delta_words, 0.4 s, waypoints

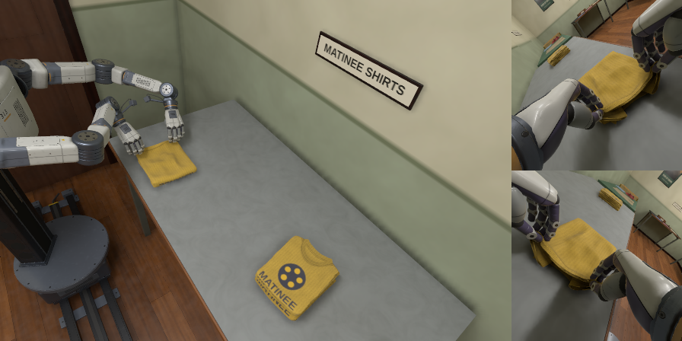R -447 975 1057, 16 99 1, 71 -11 -70, 0, tips 16 40 122, 21 55 125, 4 57 124, -12 52 121, -28 54 109. L -322 973 1141, -4 98 -18, -37 16 92, 0, tips 16 -43 122, 21 -57 125, 4 -56 124, -12 -53 122, -28 -55 110. Base. Camera 1026, 6 71 70, 100 -8 0

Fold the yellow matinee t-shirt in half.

R right 7 up 3 near 10 tipaway 0 close 1t501507497i499494498m500498499r500500500l500500500 L right 6 up 3 near 11 tipaway 0t500492497i499507498m500501500r500499500l500501500
